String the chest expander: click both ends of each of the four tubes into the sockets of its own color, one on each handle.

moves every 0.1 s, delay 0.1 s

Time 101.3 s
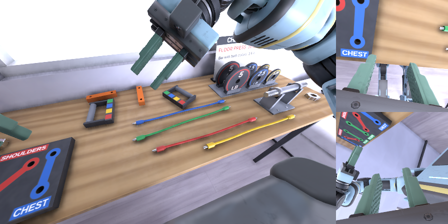C546 R490527293431552449572548451032e597529307 L422553276520598506593479531048e367521212 E482546

R516464540463529518500
R517463547461529519500
R514463551461527518500
R510465554460525517500e513502490
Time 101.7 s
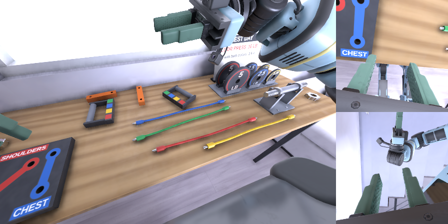C546 R496511310405504470530521407032e614540299 L422553276520598506593479531048e367521212 E482546

R507469556459523516500e508495494
R507476557458523515500e504487496
R507487553459521513500 Le500502502
R506495546461519511500
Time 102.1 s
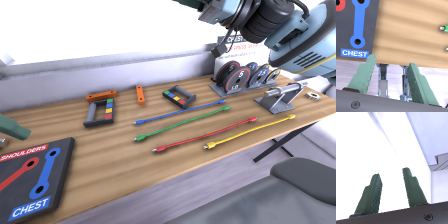C546 R500498334404476514496462407032e618538295 L422553276520598506593479531048e367521212 E482546

R504507539461517508500e499462492
R503513531463515505500
R502521524464514503500
R502524516467513501500
